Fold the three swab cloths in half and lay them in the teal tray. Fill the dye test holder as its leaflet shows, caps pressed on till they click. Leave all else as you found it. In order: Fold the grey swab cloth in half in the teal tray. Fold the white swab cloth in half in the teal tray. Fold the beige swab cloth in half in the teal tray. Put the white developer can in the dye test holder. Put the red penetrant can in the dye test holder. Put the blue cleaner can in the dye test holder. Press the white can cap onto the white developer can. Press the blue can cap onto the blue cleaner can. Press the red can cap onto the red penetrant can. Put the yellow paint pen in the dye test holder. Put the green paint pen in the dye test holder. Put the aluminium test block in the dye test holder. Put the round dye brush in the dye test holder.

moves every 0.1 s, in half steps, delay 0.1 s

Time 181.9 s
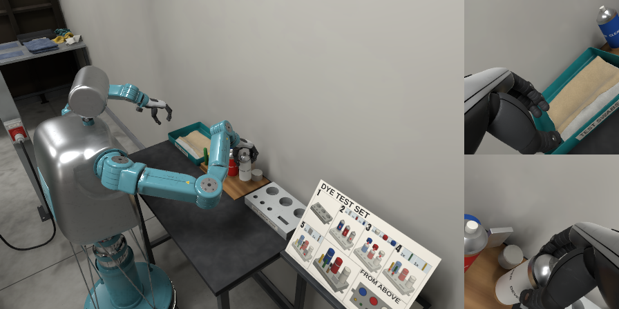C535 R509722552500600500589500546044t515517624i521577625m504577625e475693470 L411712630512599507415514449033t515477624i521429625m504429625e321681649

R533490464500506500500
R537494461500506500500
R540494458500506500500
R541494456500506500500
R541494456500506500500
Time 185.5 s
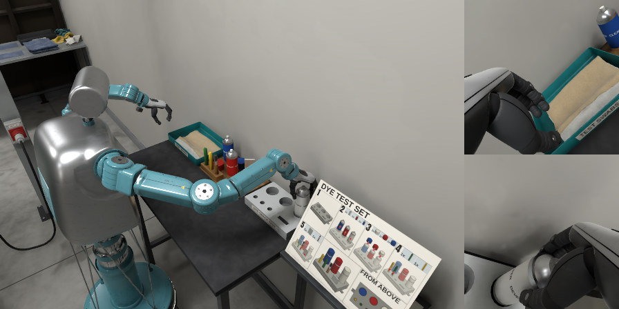C535 R561727499501600500598499520044t515517624i521577625m504577626e474689459 L411712630512599507415514449033t515477624i521429625m504429625e321681649

R500520498
R500518498
R500516498
R500516500
R500514500
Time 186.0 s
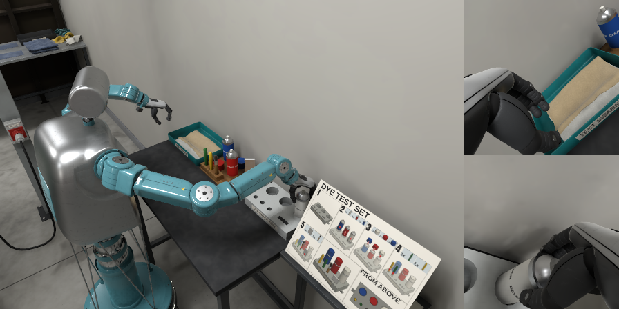C535 R561732499501600500598499519044t515517624i521577625m504577626e474691459 L411712630512599507415514449033t515477624i521429625m504429625e321681649

R500510500
R500506500
hold
hold
hold
R500498502t503527494
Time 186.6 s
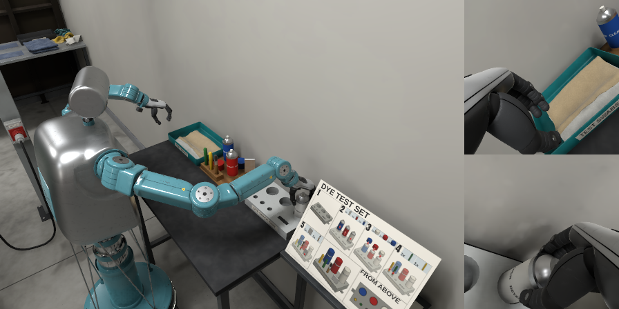C535 R561734499501600500598499519044t515517624i521577625m504577626e474691459 L411712630512599507415514449033t515477624i521429625m504429625e321681649

R497500503
R497500505
R497500503
R497500503
hold
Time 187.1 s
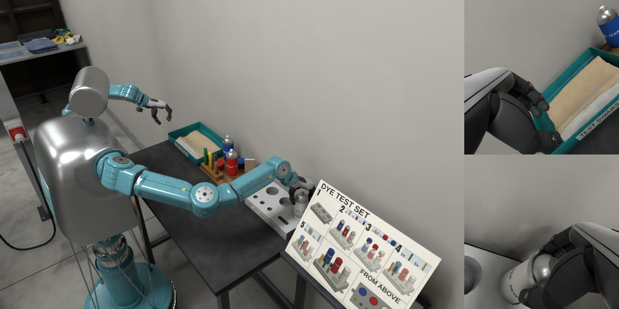C535 R561734500501600500598499520044t517517624i521577625m504577626e474692459 L411712630512599507415514449033t515477624i521429625m504429625e321681649

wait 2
Rt500514498i499491499m500495499
Rt499500500i500499500m500499500
Rt500499500i500501500m500501500
Rt500499500i500502500m500502500
R500498500500500502500t500499500i500502500m500503500
Rt500498500i500503500m500503500
Rt500492500i500508500m500507500
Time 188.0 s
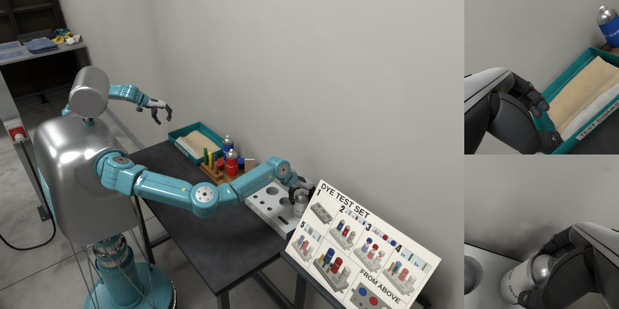C535 R561734500500600500598500519050t516514625i521580626m504580626e474692459 L411712630512599507415514449033t515477624i521429625m504429625e321681649

Rt499490500i500513500m500509500
Rt499492500i500508500
Ri500502500
hold
hold
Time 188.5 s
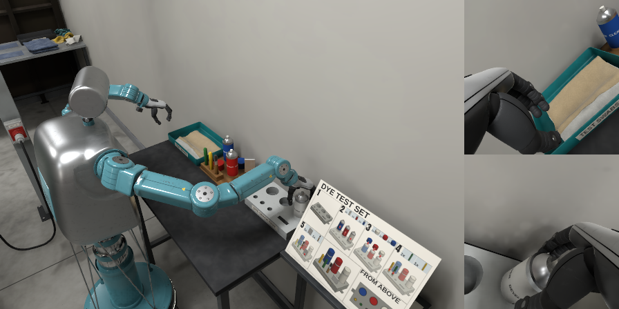C535 R561734500500600500598500520069t515505625i521589626m504589626e474692459 L411712630512599507415514449033t515477624i521429625m504429625e321681649

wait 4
R500482500
R500464500
R500452500
R498448502e501474496
R493446505
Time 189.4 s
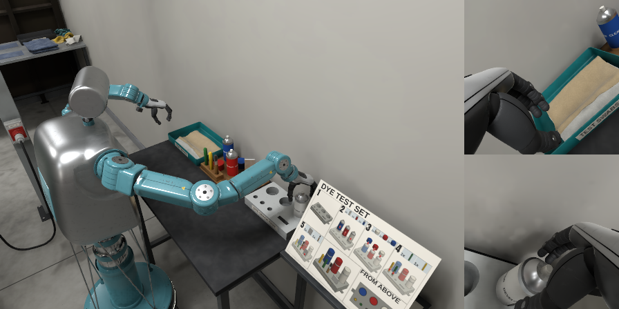C535 R561726500500600500598500520069t515505625i521589626m504589626e475688459 L411712630512599507415514449033t515477624i521429625m504429625e321681649

R485448511500498500500
R472454522500494500500
R461460534500492500500
R453470543500492500500
R448480550500492500500
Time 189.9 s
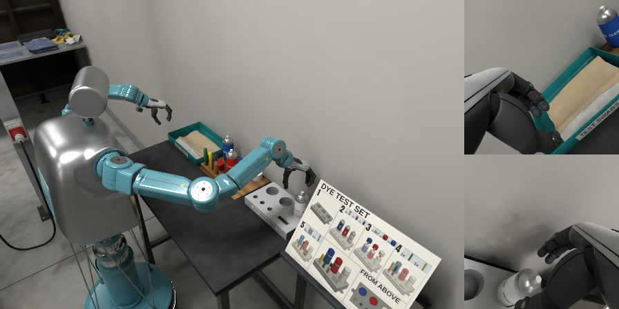C535 R554714506501600500597500524069t515505625i521589626m504589626e474685457 L411712630512599507415514449033t515477624i521429625m504429625e321681649

R444490557500490502500
R443498563500490502500
R442500565500490500500
R442500567502488500500e503502513
R441500569502488502500e504500517
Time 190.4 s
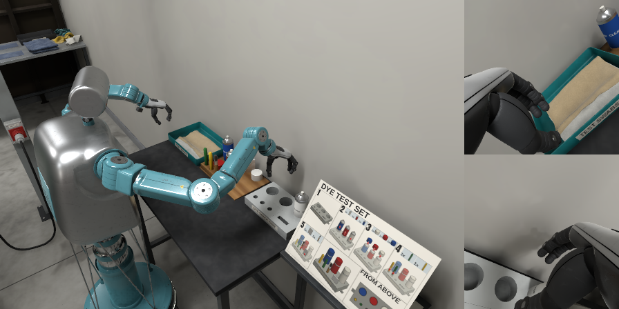C535 R539712522501600499595499532069t515505625i521589626m504589626e474686458 L411712630512599507415514449033t515477624i521429625m504429625e321681649

R441500569500488502500
R439502568500488502500
R439500570500488500500
R439500568500490500500
R439500568500490500500
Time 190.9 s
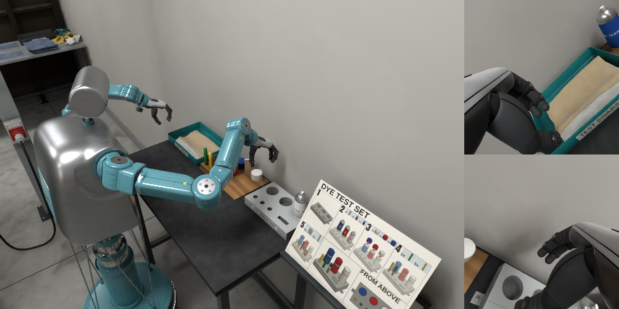C535 R522712540501600499591500542069t515505625i521589626m504589626e476688466 L411712630512599507415514449033t515477624i521429625m504429625e321681649

R441500569500488500500
R442500567500488502500
R442500567500490502500e502498546
R442502565500490500500
R447506562502490500500
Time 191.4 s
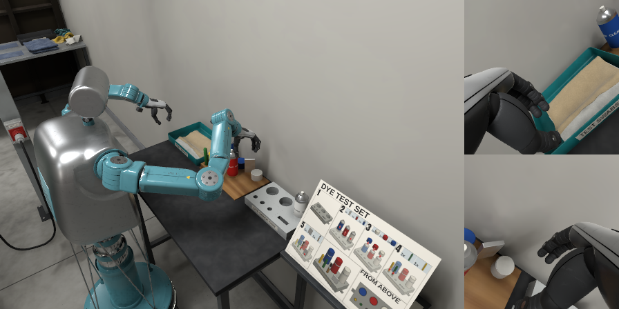C535 R507712559500600499586500551069t515505625i521589626m504589626e477688479 L411712630512599507415514449033t515477624i521429625m504429625e321681649

R452516559502490500500
R457526554500490500500
R463536547500492500500
R474544533500494500500
R485550521
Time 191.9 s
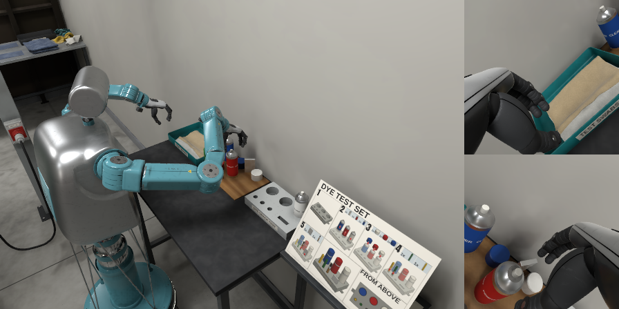C535 R495718573500600499581500558069t515505625i521589626m504589626e475693489 L411712630512599507415514449033t515477624i521429625m504429625e321681649

R493554511
R497554503
R500550500
R500542498
R500524498
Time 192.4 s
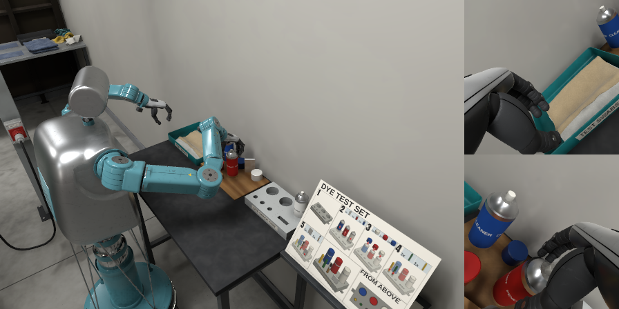C535 R493732575500600499581500559069t515505625i521589626m504589626e473700489 L411712630512599507415514449033t515477624i521429625m504429625e321681649

R500508500
Re503494497
hold
hold
Rt500502500i500499500m500497500
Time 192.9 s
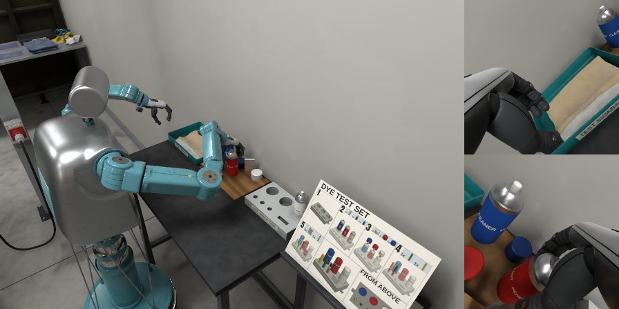C535 R493734575500600499581500559069t515505625i521589626m504589626e473699488 L411712630512599507415514449033t515477624i521429625m504429625e321681649

Rt500504500i500497500m500495500
Rt500504500
Rt500504500i500497500m500495500
Rt500504500i500497500m500494500
Rt500504500i500497500
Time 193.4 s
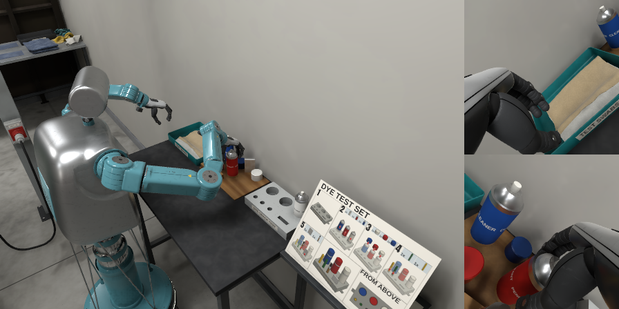C535 R493734575500600500581500559059t515509625i521585626m504582626e473699488 L411712630512599507415514449033t515477624i521429625m504429625e321681649

Rt500504500i500497500m500494500
Rt500504500i500496500m500494500
Rt500504500i500496500m500499500
Rt500504500i500496500
Rt499499500i500495500m500502499
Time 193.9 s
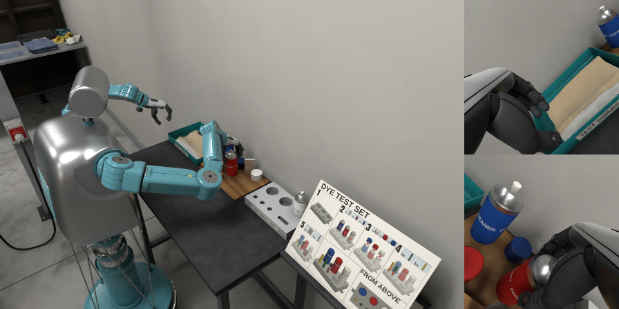C535 R493734575500600500581500559050t516514625i521580626m504578626e473699488 L411712630512599507415514449033t515477624i521429625m504429625e321681649

Ri500494500
Rt500501499i500499499m500498499
Rt501512499i500494499m500495499
Rt501522497i499489498m500492499
Rt502527495i499483497m500490498
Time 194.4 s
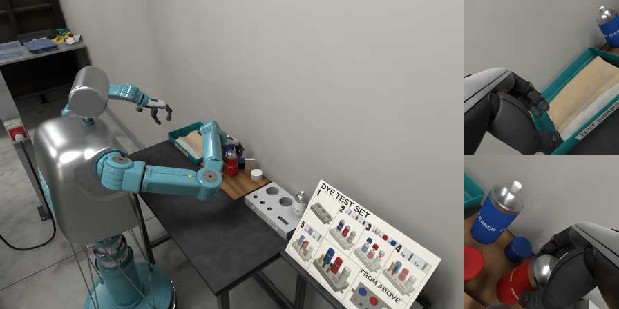C535 R493734575500600499581500559046t515516624i521577625m504577625e473699488 L411712630512599507415514449033t515477624i521429625m504429625e321681649

hold
Rt501526494i499481496m501488497
hold
hold
R500484500
R500470500
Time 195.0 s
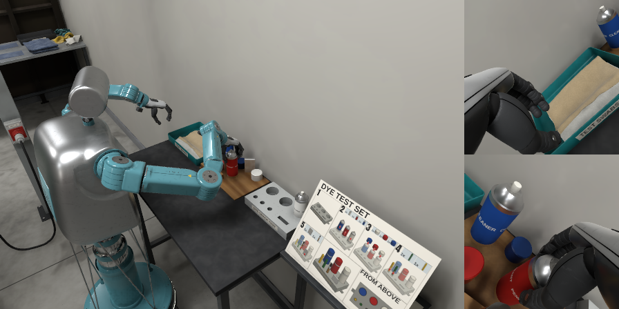C535 R493733575500600499581500559044t515516625i521576625m504576625e474699488 L411712630512599507415514449033t515477624i521429625m504429625e321681649

R500458500
R502456498
R508458492
R514468483500502500500
R525478471500506500500
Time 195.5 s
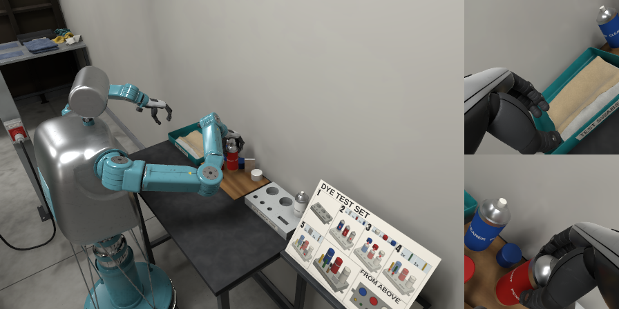C535 R495723573500600499581500558044t515516625i521576625m504576625e475695488 L411712630512599507415514449033t515477624i521429625m504429625e321681649

R534486460500506500500
R539492454500508500500
R542494450500508500500
R544494449500508500500
R545494447500510500500e502490455
